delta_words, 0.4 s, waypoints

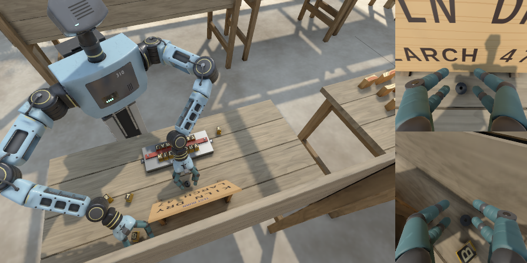R -214 860 58, 67 62 -42, -53 0 -85, 40, tips 19 -28 131, 19 28 131, -19 28 131, -19 -28 131. L -56 864 290, 17 84 -52, -95 0 -32, 43, tips 19 30 131, 19 -29 131, -19 -29 131, -19 30 131. Base. Camera 1791, -1 84 55, 100 1 0

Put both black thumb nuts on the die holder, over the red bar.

R right 2 down 27 near 10 tipaway 0 close 1i500499500 L left 1 down 24 tipaway 0 close 1t500500500i500500500m500500500r500500501 B500500500
